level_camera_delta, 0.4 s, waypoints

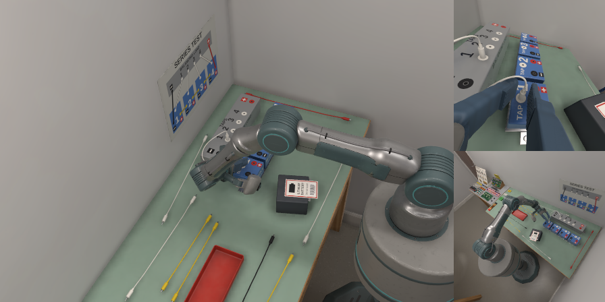R -33 1348 1135, 50 53 68, 81 -2 -59, 22. Camera 1447, -5 75 66, 100 7 0

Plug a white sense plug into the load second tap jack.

R462476462503508519504
